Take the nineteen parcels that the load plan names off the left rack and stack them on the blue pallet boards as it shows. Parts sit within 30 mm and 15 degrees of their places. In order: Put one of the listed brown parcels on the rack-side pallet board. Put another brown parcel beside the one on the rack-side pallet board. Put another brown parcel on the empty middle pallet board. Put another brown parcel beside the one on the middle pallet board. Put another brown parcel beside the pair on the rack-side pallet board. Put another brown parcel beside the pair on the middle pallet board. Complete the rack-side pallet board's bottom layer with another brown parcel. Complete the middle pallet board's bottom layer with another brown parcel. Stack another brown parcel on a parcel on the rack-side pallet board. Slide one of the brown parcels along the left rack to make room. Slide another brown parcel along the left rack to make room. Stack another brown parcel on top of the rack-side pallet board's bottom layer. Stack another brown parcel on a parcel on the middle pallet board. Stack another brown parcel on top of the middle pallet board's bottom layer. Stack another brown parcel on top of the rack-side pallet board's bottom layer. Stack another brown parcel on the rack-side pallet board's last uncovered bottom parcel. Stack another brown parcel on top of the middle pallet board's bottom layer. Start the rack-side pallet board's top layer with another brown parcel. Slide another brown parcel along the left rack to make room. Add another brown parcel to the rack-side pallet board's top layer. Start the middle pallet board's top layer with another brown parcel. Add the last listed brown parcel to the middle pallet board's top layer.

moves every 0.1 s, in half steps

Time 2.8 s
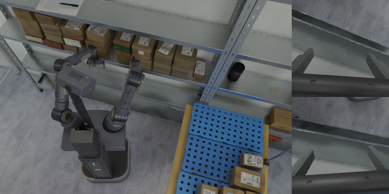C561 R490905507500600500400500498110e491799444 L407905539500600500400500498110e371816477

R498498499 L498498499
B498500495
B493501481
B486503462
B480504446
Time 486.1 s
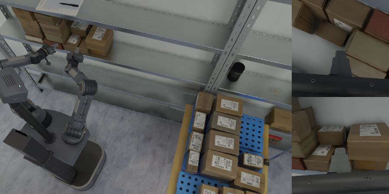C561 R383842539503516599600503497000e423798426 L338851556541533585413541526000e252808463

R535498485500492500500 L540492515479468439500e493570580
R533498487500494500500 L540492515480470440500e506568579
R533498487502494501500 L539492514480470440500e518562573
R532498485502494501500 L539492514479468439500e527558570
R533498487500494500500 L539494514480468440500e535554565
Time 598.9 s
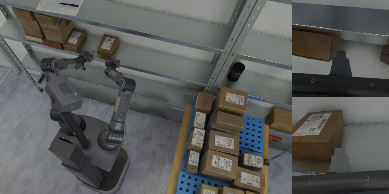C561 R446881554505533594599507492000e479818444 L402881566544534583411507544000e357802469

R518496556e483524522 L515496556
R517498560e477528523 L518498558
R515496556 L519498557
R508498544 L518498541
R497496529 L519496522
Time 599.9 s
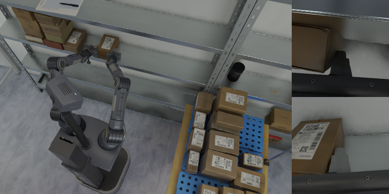C561 R447880571507533594599506491000e470826451 L410881581543534584410506543000e362809477

R484500499 L517498492
hold
hold
R484500499 L517498492
R481498499 L520496492
R481492496 L518492491
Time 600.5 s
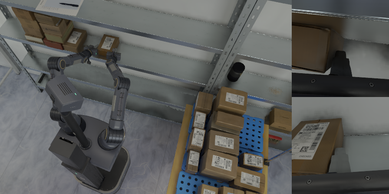C561 R447880571507533594599506490000e470826451 L410881581542534584410506543000e363809476

R480486494 L517484485
R477478477 L513476470
R472476456 L509474451
R465480430 L502478426
R459486411 L497484406
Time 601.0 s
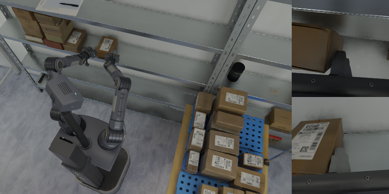C561 R444877562507534594599506490000e472820447 L407877571542534584410506542000e362803471

R456490397 L493488391
R454492393e509454462 L491492385
R452494390e503456463 L490494384
R452494390e500460464 L490494384
R452494390e499464466 L490494384
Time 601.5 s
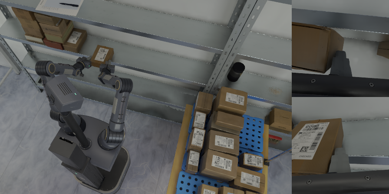C561 R437876535507534594599506490000e475808436 L400876544542534584410506542000e355793456

R454494391e495468468 L491494385
R457494407e493474475 L495494402
R465496435 L501494428
R472496464 L509496458
hold
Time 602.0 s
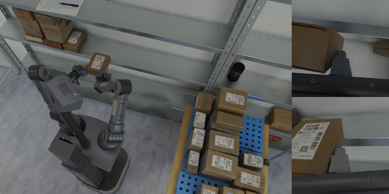C561 R432876518507534594599506490000e474802430 L395876527542534584409506542000e349788445

hold
L518496491
hold
B499500500
B491499500
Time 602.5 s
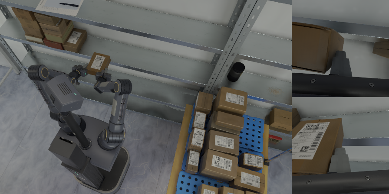C561 R432876518507534594599506490000e474802430 L395876527542534584409506542000e349788445

B477497500
B467496500
B469497500
B482498500
hold
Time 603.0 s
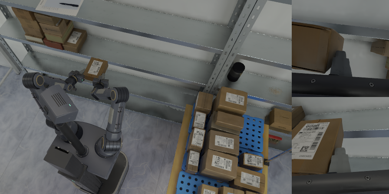C561 R428876504507534594599506490000e471802418 L392875514542534584409506542000e346788432

hold
hold
hold
hold
hold
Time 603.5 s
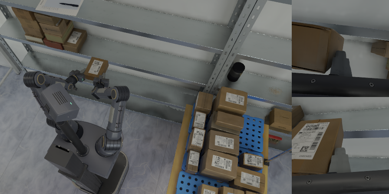C561 R429876506507534594599506490000e471802418 L392876515542534584410506542000e346788433

hold
hold
B500499499
B500498497
B500496494
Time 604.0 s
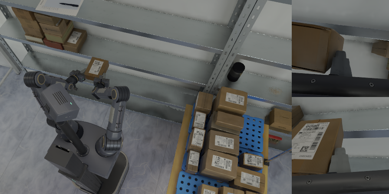C561 R430876505508534594599506489000e471802418 L393876515542534584410506543000e347788433

B500495492
B500493490
B500492488
B500491486
B500490485
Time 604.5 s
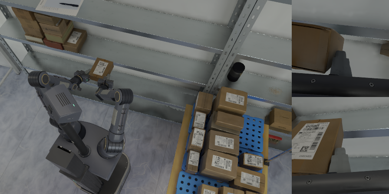C561 R439876503512534593599506485000e476802414 L403876514546534582412506546000e352788433

B499489484
B499489484
B500490484
B500490484
B500490486
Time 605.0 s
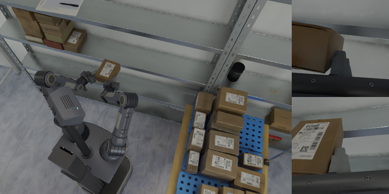C561 R451876499517534593598506480000e484802407 L415876512550534580414506551000e361788434

B500491487
B500493489
B500495491
B500496494
hold
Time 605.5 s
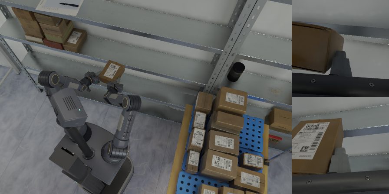C561 R459876495520534592597506477000e488802403 L424876510553534578416506554000e366788434

hold
B500498498
B500497495
B500495492
B499493490
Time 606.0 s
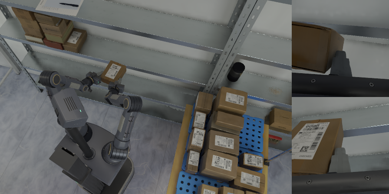C561 R462876494522534592597506475000e490802402 L427876509554534577417506555000e369788434

B499492488
B500491487
B500490485
B500489484
B500490484
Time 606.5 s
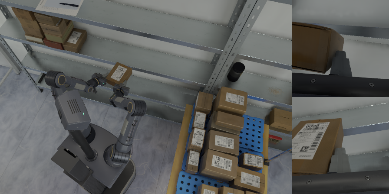C561 R473876489526534590595506470000e496802395 L439876506558534574420506560000e376788434

B500490484
B499490485
B499490486
B500491487
B500492488
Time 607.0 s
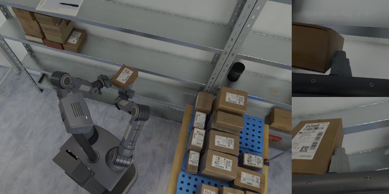C561 R483876483530534589594506466000e501802388 L449876502561534571423506563000e384788433

B500494491
B500496494
B500498496
hold
B500498498
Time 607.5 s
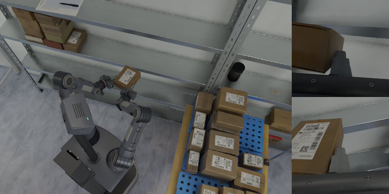C561 R487876481532534588593506464000e504802385 L454876500563534570424506565000e387788433

B500497496
B500495493
B500494491
B500493489
B500492487
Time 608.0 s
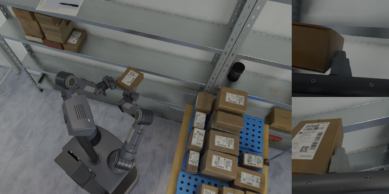C561 R493876477535534587592506461000e506802382 L461876497565534568426506567000e391788432

B500490485
B500489485
B499489484
B499490484
B500490484
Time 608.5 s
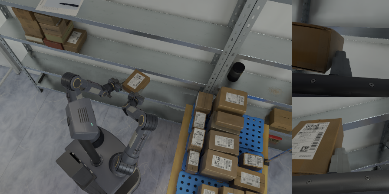C561 R504876470540534585589506456000e512802374 L473876492569534564430506571000e400788431

B500490485
B500491487
B500492488
B500493490
B500495492
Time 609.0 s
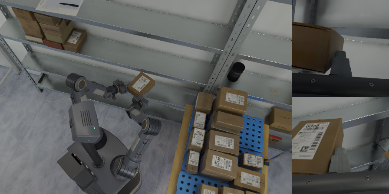C561 R511876464543534584588506452000e516802367 L481876487571534562433506574000e407788429

B500497495
hold
B500499499
B500498497
B499496494
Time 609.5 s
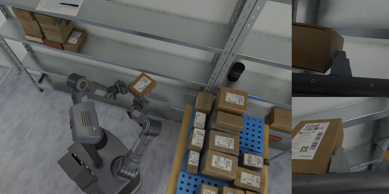C561 R514876462544534583587506451000e517802366 L484876486572534560434506575000e408788429

B499494491
B500492489
B500491488
B500491486
B500490485
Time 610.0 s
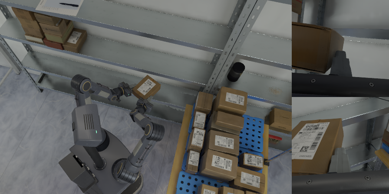C561 R522876455548534581585506447000e520802359 L493876480574534557437506578000e414788427

B500490484
B499489484
B499490484
B500489484
B500491486
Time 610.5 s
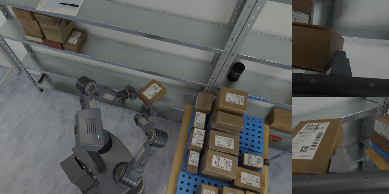C561 R531876446552534578582506442000e524802351 L504876473578534553442506581000e422788424

B500492488
B500493490
B500494492
B500496494
hold
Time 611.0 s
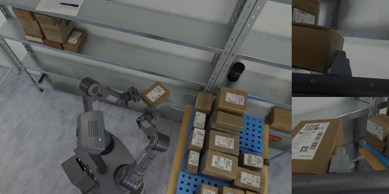C561 R536876441555534576580506440000e527802345 L510876469579534551444506583000e427788422

B500499498
B500499498
B500497495
B500495492
B500493489
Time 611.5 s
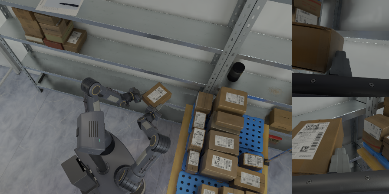C561 R539876439556534575579506439000e527802343 L513876466580534549446506584000e429788421

B500491488
B499490486
B499490485
B500490484
B500489484
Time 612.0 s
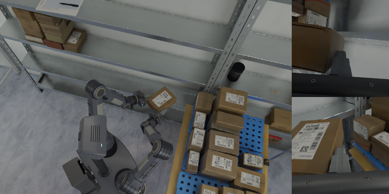C561 R546876430560534573576506435000e530802335 L521876459582534546450506586000e436788418

B500489484
B499490485
B500491486
B500492487
B500493489
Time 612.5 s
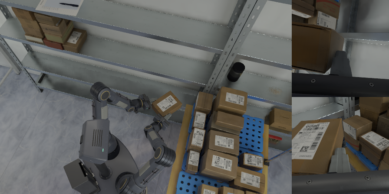C561 R554876420564534569572506431000e533802326 L531876450585534541455506589000e443788414

B500494491
B500496494
hold
B500499499
B500498498
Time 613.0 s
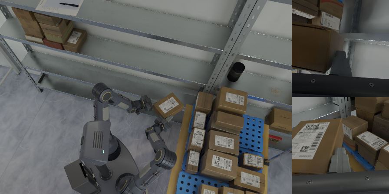C561 R556876417565534568571506430000e534802323 L534876448585534539456506590000e446788412

B500497495
B500495492
B500493490
B499492488
B499491487
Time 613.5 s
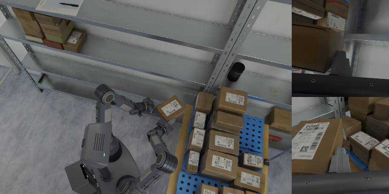C561 R561876411567534566569506427000e535802318 L539876442587534537459506591000e450788410

B500490485
B500489484
B500490484
B500489484
B500490485
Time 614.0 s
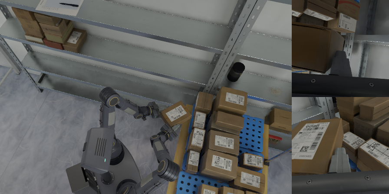C561 R567876401570534563565506424000e537802309 L547876433588534532464506593000e457788405

B499490486
B499492487
B500493489
B500494491
B500496494
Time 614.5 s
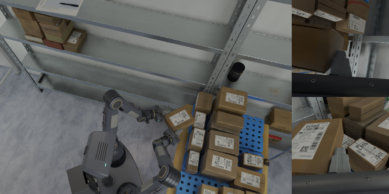C561 R572876391573534559561506421000e538802301 L554876425590534528468506595000e462788401

B500498496
hold
hold
B500499500
hold
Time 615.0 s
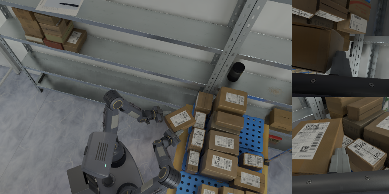C561 R573876390573534559561506421000e538802300 L555876424590534528468506595000e463788401

hold
hold
hold
R489476509 L509478480
R494456505 L514456476
R499430504 L518430474499506497500
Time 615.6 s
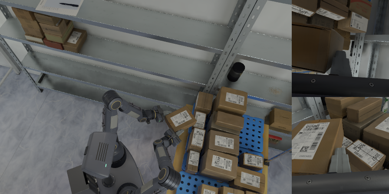C561 R573874390573534559561506421000e537800298 L555874424590534528469506595000e459787399

R502412504 L523414474
R504402505 L523404474
R505404503 L525404474
R513416499503498499500 L535414470501510498500
R522430493503502499500 L551430467501514498500
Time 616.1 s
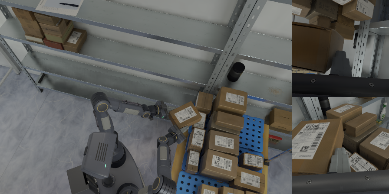C561 R578852388574534559560507420000e529792286 L560852421590534526470507595000e445786395

R540456484503510499500 L575458462499520497500
R556478475502518501500 L597480455499526497500
R562494472500522500500 L609494451499530497500
R562496472501522498500 L612494450501532498500
R560496473501522498500 L608496448499532497500
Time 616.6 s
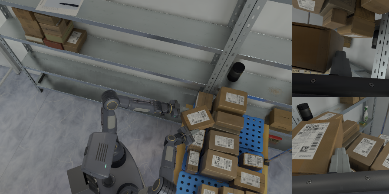C561 R594847379583534544544506411000e530792285 L583847415593535509488506599000e460788401

R557494476503520499500 L601496448499532497500
R558494479503520499500 L599494447499530497500
R557492481503518499500 L598490449499530497500
R560494480501520498500 L599490447498530496500e582628607
R560494483501520498500 L599488447496530495500
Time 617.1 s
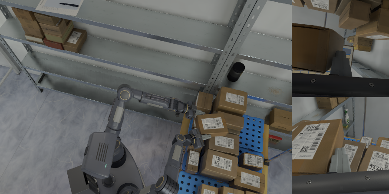C561 R612847370591534525524506403000e534795288 L609847408593535488510506599000e478810426

R562496480503522499500 L601490445498532496500
R564496478503522499500 L600490442498532496500
R564496478503522499500 L601492441498532496500
R562496480503520499500 L596492442498530496500
R557504484501518498500 L586504442498528496500
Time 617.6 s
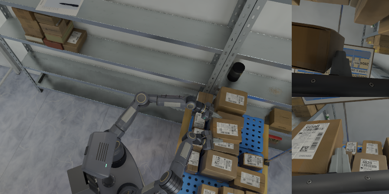C561 R629847362594534504501507400000e539801294 L635847400588535467533507594000e506839427

R546520490501514498500 L568520450498524496500
R530542499501508498500 L544544460498518499500
R514564507 L519564469
R504578512 L504578476
R500584514 L497582479
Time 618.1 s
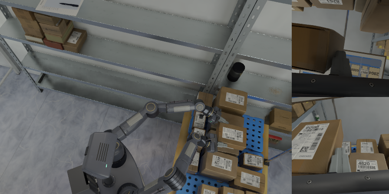C561 R637860359594533495492506400000e545808300 L646860396585535459541506591000e518853417

R500582514 L499580480
R500586514 L499584477
R500572514 L499572477498506499500e508558496
R498556513 L497554476
R498538513 L496536478
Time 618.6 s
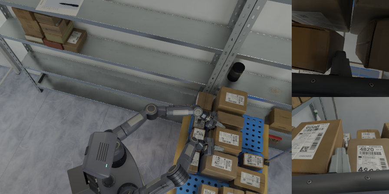C561 R638879359594533495492506400000e550816305 L647880396585534459541506591000e518865419

R497526512 L494524477
R497516512 L494514477
R498510511 L495510475
R497508512502496501500
hold
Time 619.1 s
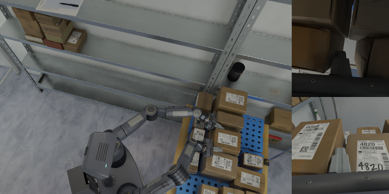C561 R638884359594532495493506400000e551819307 L647884396585533459541506591000e518868419

hold
R497502505 L497500486
R497500498 L499500494
R496500492 L501498503
R489498488 L495496511
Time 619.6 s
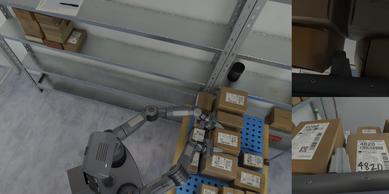C561 R638884359594533496494507400000e551818306 L647884397584534457543507590000e519868418

R467492492 L471490517
R440486503e477474506 L443486524
R423484513 L425484524
R425482514 L425484521
R429480512500498500500 L427478518
